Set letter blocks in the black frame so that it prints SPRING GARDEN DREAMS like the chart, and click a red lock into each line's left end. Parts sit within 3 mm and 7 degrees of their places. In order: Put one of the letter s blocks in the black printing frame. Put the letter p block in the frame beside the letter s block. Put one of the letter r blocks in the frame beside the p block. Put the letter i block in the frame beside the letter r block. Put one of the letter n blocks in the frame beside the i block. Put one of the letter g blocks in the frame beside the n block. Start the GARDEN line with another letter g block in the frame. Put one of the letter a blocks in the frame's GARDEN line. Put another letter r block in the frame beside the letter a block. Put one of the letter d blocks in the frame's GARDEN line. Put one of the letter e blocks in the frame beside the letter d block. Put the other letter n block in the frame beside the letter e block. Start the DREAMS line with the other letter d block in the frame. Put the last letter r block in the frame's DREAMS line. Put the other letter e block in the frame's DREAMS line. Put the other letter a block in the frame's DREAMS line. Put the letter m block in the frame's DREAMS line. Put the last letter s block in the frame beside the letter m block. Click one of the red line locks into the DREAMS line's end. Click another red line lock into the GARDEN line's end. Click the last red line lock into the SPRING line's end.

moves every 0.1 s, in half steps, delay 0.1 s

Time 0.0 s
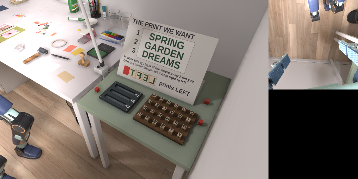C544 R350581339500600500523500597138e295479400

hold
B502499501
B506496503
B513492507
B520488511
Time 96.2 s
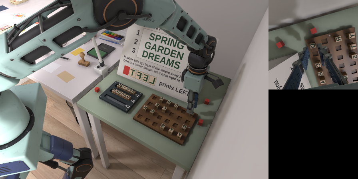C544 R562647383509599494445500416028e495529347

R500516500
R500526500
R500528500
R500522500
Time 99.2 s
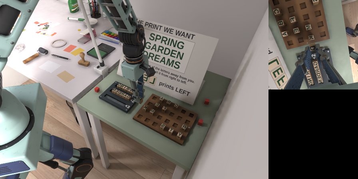C544 R504644393509599495446500416017e470502358

R422506516
R450510510
R473510504
R488506501
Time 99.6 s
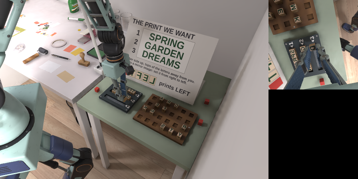C544 R489645396509599494446500416017e462499363

hold
hold
hold
R500514500
R502524501
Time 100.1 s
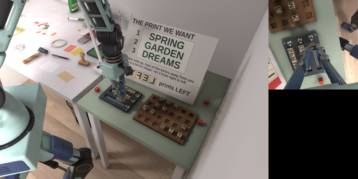C544 R488645396508599494446500416017e462499364

R502526501
R500524500
R502520501
R502516501501500498500
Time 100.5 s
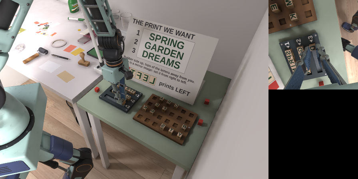C544 R488651396508599494446499416017e464502367

R501512498
R501508498
hold
hold
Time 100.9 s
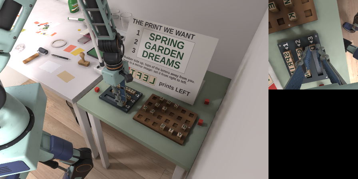C544 R489654396509599495446500416017e464504369

R500500500
hold
R500500500500500500511
hold
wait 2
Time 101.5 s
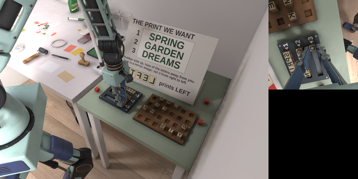C544 R489654396509599495445500416026e464504369

hold
hold
R500486500
R500472500
R506466497
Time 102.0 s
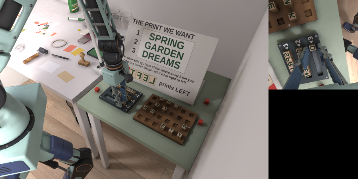C544 R489653396509599494445500416028e464503369

R514470491
R533482483
R552494473
R577500461
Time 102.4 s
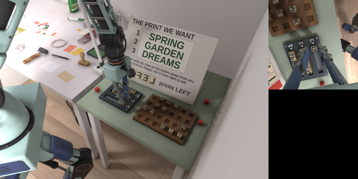C544 R492647394509599495446500416028e464500363

R595500450
R602500447
R607500445
R607500445
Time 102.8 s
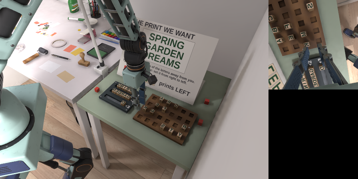C544 R512646385509599495446500416028e474503353

R604500446498500499500
R603502445
R601502448
R586502456
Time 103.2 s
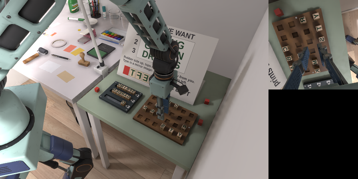C544 R535647373508599494446499416028e484510343

R565502466
R541502478
R522502489
R509502496
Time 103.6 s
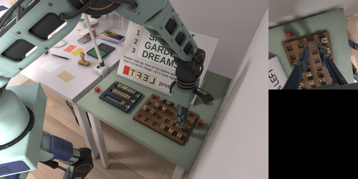C544 R550647366508599494446500416028e490517337

hold
hold
hold
R500514500
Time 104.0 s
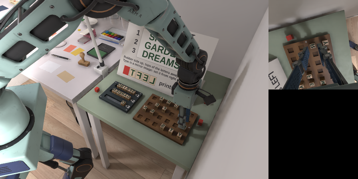C544 R551647365509599494445500416028e490517337

R500528500
R499530502
R499522502
R500514500
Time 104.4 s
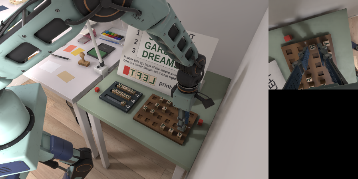C544 R551652365509599494445500416028e492520337

hold
hold
R500500500500500500472
hold
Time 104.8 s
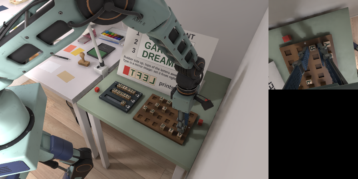C544 R551653365509599494445500416028e493521338

hold
hold
hold
hold
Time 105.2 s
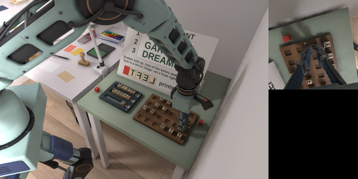C544 R551654365509599494445500416017e493521338

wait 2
R500486500
R497470501
R494458503
R485458508
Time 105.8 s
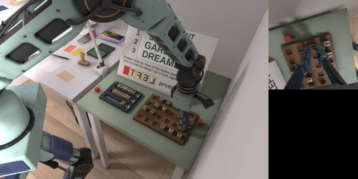C544 R551650365509599494445500416017e491519337

R466468518
R442484529
R419494544e464464535
R400498554e457462545
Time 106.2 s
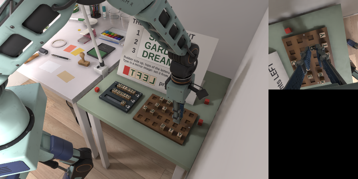C544 R544644369509599494445500416017e486512339

R391500559e455464549
R387500559e453466548
R387500559501500503500e451470547
R388500559e451476547
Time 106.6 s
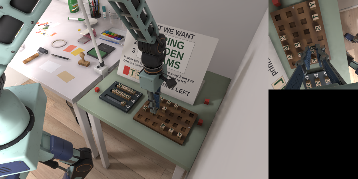C544 R521644381510599494445500416017e476504349

R390500560e451480547
R392500557e452482545
R411502546e463490537
R429506538e471496530
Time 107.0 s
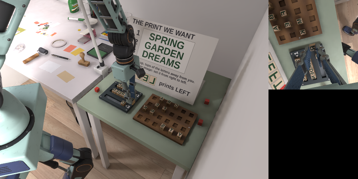C544 R497644393509599494445500416017e464499360

R456510524e486502522
R475512514e494504515
R489508503e501502507
Re502500501
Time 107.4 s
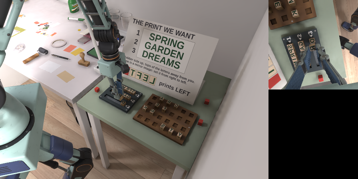C544 R485645399509599494446500416017e460499366

hold
hold
R502510501
R502522501
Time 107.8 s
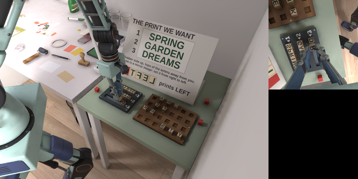C544 R485646398508599494446500416017e460499366

R502526501
R500522500501500498500
R501518498
R501518498
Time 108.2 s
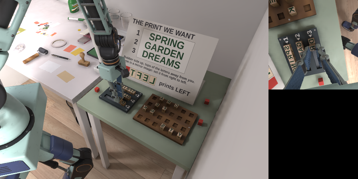C544 R485651399508599494445500416017e462502369

R501514498
R503508499
hold
hold
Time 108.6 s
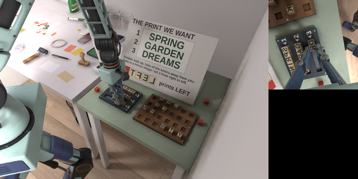C544 R486654398509599494445500416017e463504371

R500500500
hold
R500500500500500500511
hold
hold
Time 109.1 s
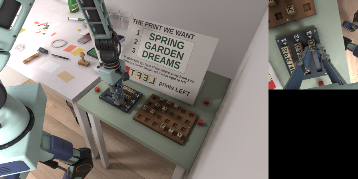C544 R486654398509599495445500416025e463504371

hold
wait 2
R500488500
R500474500
R505468498
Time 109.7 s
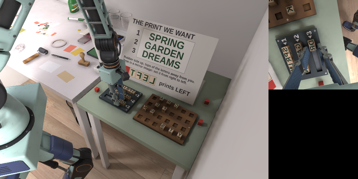C544 R486653398509599494445500416028e462503371

R515472497
R536482496501500503500
R557494494502500505500
R582502490503500506500
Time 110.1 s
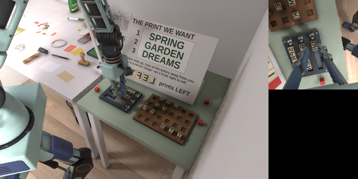C544 R489647398508600495445500416028e463500365

R601502487503500506500
R610500483503500506500
R605500484504500505500
R590502488504500505500
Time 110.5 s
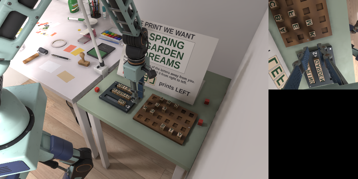C544 R510647395503600497445499416028e476507355

R568504490504500505500
R544504493
R524504497
R511502501
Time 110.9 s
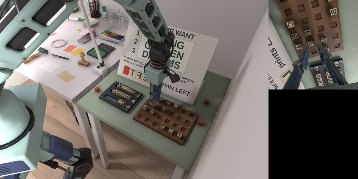C544 R526647393500600500445499416028e485514349

hold
hold
hold
R498514499
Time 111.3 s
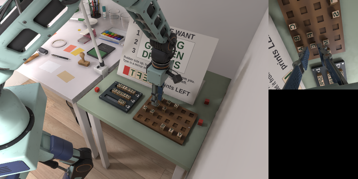C544 R527648393500600500445500416028e486514349

R498526499
R498528499
R500520500
R500512500
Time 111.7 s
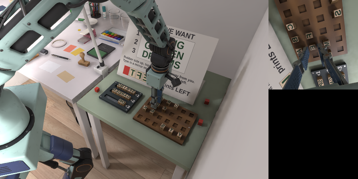C544 R527652393500600500445500416028e487517350

hold
hold
R500500500500500500472
hold
hold
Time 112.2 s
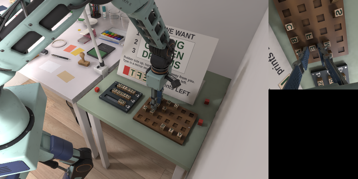C544 R527653393500600500445500416028e488518350

hold
hold
hold
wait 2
R500484500
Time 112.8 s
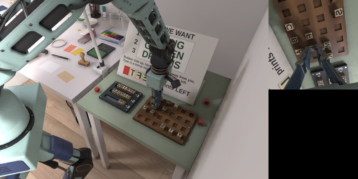C544 R527653393500600500445500416017e488518350

R500468500
R493460501
R483460502
R461472507
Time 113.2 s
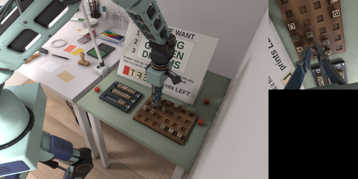C544 R526648393501600500445500416017e485514349

R440486512
R413494516
R391498520
R383500521
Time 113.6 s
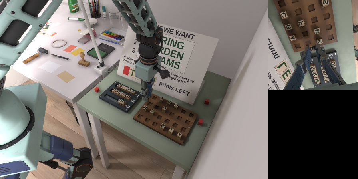C544 R513644395501600500445500416017e478507351

R383500521501500503500
R401502517
R426506513
R452510509
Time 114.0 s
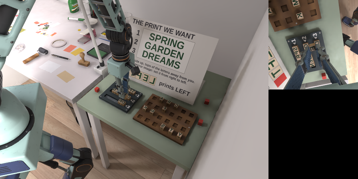C544 R489644399501600500445500416017e468500357

R473510504
R487506503
hold
hold
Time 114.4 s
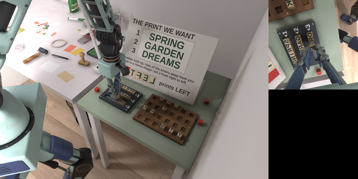C544 R482646400500600500445500416017e466500360

hold
R502512501
R502522501
R501526498
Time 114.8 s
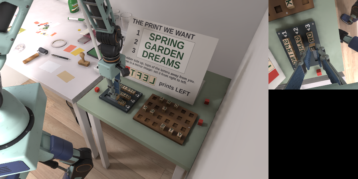C544 R482647400500600500445500416017e466500360

R501522498
R501520498
R502516501
R503512499
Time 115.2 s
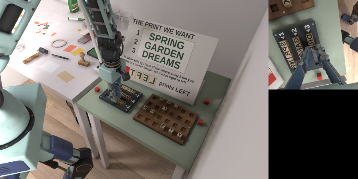C544 R482652400500600500446500416017e468503363

R501508498
R500504500
hold
hold
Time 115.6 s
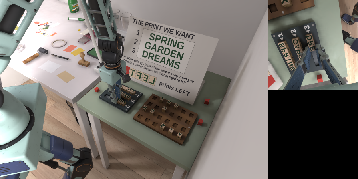C544 R482654400500600500445500416017e469505364

R500500500500498500511
hold
hold
hold
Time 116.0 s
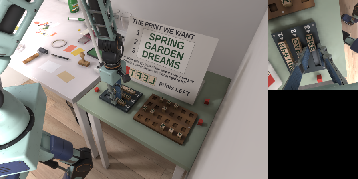C544 R483654400500600500446500416028e469505364

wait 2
R500486500
R502474501
R506468501
R513472500
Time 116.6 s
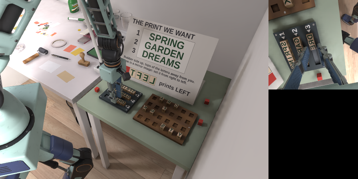C544 R483651400500600500446500416028e468503363

R531484500
R554496501
R578500502
R592500500
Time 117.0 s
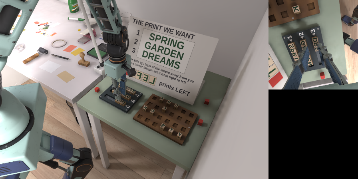C544 R490647401500600500446500416028e470502358

R604500499
R603502501
R602502503e537538494
R600500502e533538497
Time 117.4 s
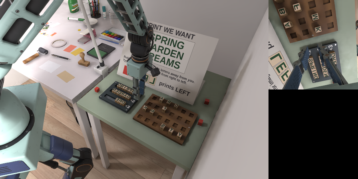C544 R511647401499600500446499416028e480510354

R587500502e531536496
R564502502e524530497
R542504501e515520501
R522504500499502497500e508512502
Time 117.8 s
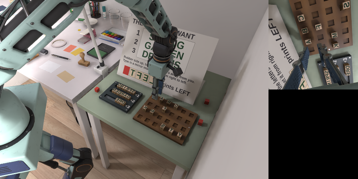C544 R530647402499600500446500416028e487518353

R509502500
hold
hold
hold
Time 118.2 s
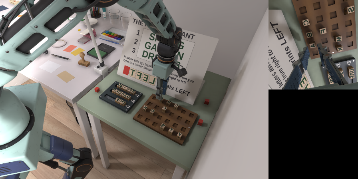C544 R533648402500600500445500416028e488520353

R499514502
R500528500
R500528500
R500520500
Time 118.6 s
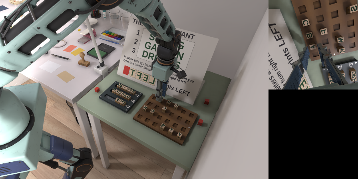C544 R533651402500600500445500416028e489521354

R500510500
R500506500
hold
hold
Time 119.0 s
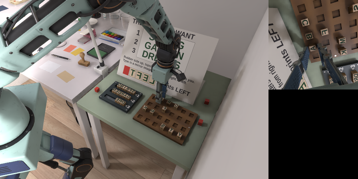C544 R533653402500600500445500416028e490523354

R500500500500500500472
hold
hold
hold
hold
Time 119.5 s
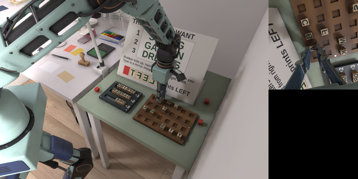C544 R533654402500600500445500416018e490523355

hold
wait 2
R500484500
R500468500
R493458501
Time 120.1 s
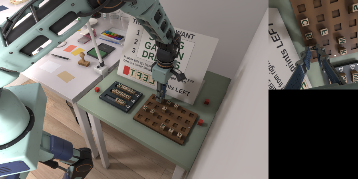C544 R533652402500600500445500416017e490522354

R482460500
R464470500
R445484501
R419494503
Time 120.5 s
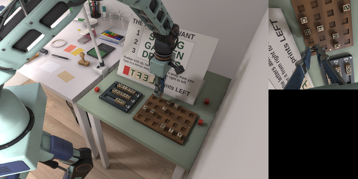C544 R529644402500600500445500416017e486516352

R399498504
R390500504
R391500502
R388500503
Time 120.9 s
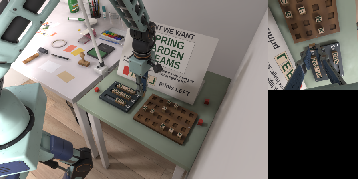C544 R508644402501600500445500416017e477507355

R393500503
R411502503
R431506503
R454510501
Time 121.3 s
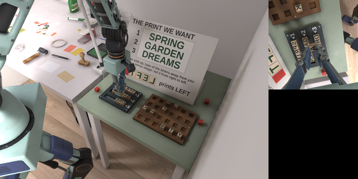C544 R485644403501600500445500416017e466500359

R475510501
R491506500
hold
hold
